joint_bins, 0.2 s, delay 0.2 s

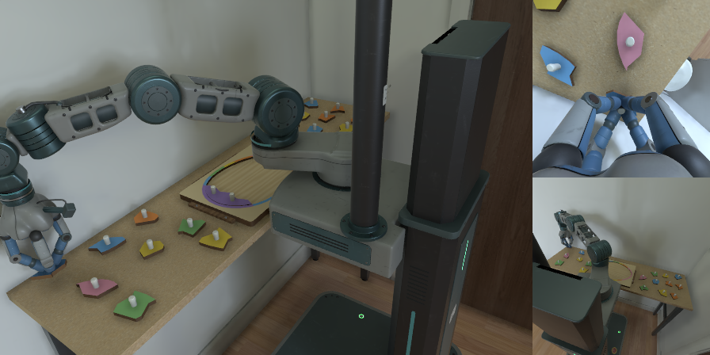R joints -23 -38 64 41 1 75 -12, 477 533 861, 1 0 -100, 31 95 0, 7, tips 0 -14 157, 14 0 157, 0 13 158, -13 0 157. Torso joints 566. Base. Camera -339 800 1454, 53 -67 -52, -81 -58 -8

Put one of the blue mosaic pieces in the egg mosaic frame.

166 90 105 168 129 113 99 0 128 128 128 128 128 128 128 128 128 128 128 128 128 128 128 128
